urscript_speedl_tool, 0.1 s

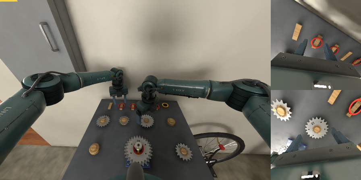R 62 419 336, 0 100 -1, 77 1 64, 100. L -104 438 476, 0 100 0, 97 0 23, 57. Base. Head 0 35. Camera 480, 0 58 81, 100 0 0

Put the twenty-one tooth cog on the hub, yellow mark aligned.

speedl(in_tool([0.004, 0.003, 0.010, 0.01, -0.01, -0.05]), a=5) # right
rq_move(24) # right
speedl(in_tool([0.000, 0.000, 0.000, 0.00, 0.00, 0.00]), a=5) # left
rq_move(124) # left
set_base([0.000, 0.000, 0.00])
set_head([0.00, 0.00])
